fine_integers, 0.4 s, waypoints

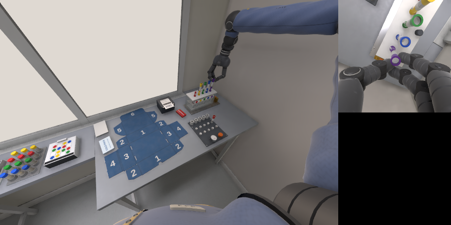R 876 -475 238, 4 8 -100, 73 68 8, 0, tips 0 -12 175, 15 15 178, -15 -2 175. Base. Camera 136 -19 667, 70 -10 -71, -14 -99 0
87614,-47497,23781,12387,28741,1356,0,0,-1190,17520,1517,1488,17785,-1517,-205,17457,0,0,0

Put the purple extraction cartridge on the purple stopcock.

87779,-47547,23444,12427,28820,1204,0,0,1345,16092,1517,-1433,16264,-1517,-1784,16523,-2,6,0
